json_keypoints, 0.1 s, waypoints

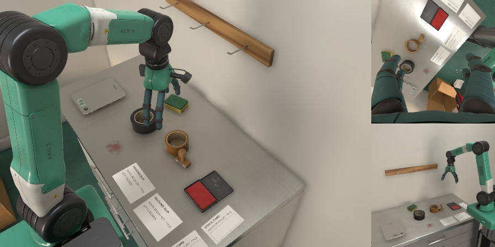R 165 -375 374, 0 1 -100, -58 81 1, 126, tips 18 -74 147, 18 74 147, -18 74 147, -18 -74 147. Camera -429 -68 1002, 58 -37 -73, -58 -81 -5
{"arm": {"points": [165.7, -376.0, 494.0, 207.6, -434.7, 373.4, 122.6, -315.9, 374.5], "thumb": [18.4, -73.9, 146.7], "index": [18.4, 73.7, 146.7], "middle": [-18.4, 73.7, 146.7], "ring": [-18.4, -73.7, 146.7]}}

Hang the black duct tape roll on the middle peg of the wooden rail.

{"arm": {"points": [228.0, -388.4, 438.7, 281.8, -438.5, 318.9, 174.9, -338.9, 318.4], "index": [18.4, 73.6, 146.7], "middle": [-18.4, 73.6, 146.7]}}
